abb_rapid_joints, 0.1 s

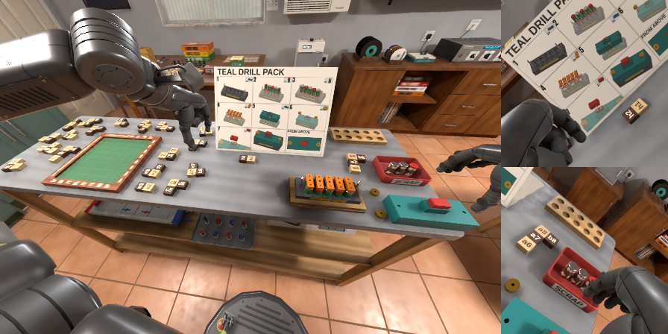R joints 89 75 -62 114 78 -76 29, 480 -333 107, 0 0 -100, 98 18 0, 89, tips 15 -5 124, 21 99 125, 4 99 125, -13 100 121, -27 98 106. L joints 150 67 -116 127 89 -77 58, 420 261 171, 0 0 -100, -100 0 0, 39, tips 15 -9 124, 15 -84 125, 7 -43 74, -10 -40 66, -22 -39 60. Torso joints 213. Base. Head 18 40. Camera 133 26 418, 64 24 -73, 31 -95 -4
T_ROB_R: MoveAbsJ [88.5,74.8,-61.8,114.4,78.3,-76.5,29.1], vmax, fine, tool0;
T_ROB_R: g_MoveTo 89.4;
T_ROB_R: Set_thumb [15.1,-5.4,124.4];
T_ROB_R: Set_index [20.9,99.0,125.2];
T_ROB_R: Set_middle [4.1,99.0,125.4];
T_ROB_R: Set_ring [-12.8,100.3,121.2];
T_ROB_R: Set_little [-27.4,98.2,105.5];
T_ROB_L: MoveAbsJ [150.1,67.0,-116.0,126.7,88.5,-77.4,58.4], vmax, fine, tool0;
T_ROB_L: g_MoveTo 38.8;
T_ROB_L: Set_thumb [14.9,-9.5,124.5];
T_ROB_L: Set_index [15.0,-83.5,125.2];
T_ROB_L: Set_middle [6.6,-43.1,73.6];
T_ROB_L: Set_ring [-10.2,-40.1,65.8];
T_ROB_L: Set_little [-21.6,-38.6,59.8];
Set_torso [213.0];
Set_base [0.0,0.0,0.0];
Set_head [18.0,40.1];

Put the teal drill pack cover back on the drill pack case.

T_ROB_R: MoveAbsJ [86.4,75.7,-62.6,115.1,77.1,-74.0,29.3], vmax, fine, tool0;
T_ROB_R: g_MoveTo 89.8;
T_ROB_R: Set_thumb [15.2,-5.4,124.5];
T_ROB_R: Set_index [21.3,99.8,125.6];
T_ROB_R: Set_middle [4.3,99.1,125.3];
T_ROB_R: Set_ring [-12.8,100.5,121.2];
T_ROB_R: Set_little [-27.7,99.7,104.4];
T_ROB_L: g_MoveTo 39.2;
T_ROB_L: Set_thumb [14.9,-9.9,124.5];
T_ROB_L: Set_index [15.0,-82.9,125.2];
T_ROB_L: Set_middle [6.6,-43.6,73.4];
T_ROB_L: Set_ring [-10.3,-40.1,65.7];
T_ROB_L: Set_little [-21.4,-38.6,59.9];
Set_base [0.1,0.0,0.0];
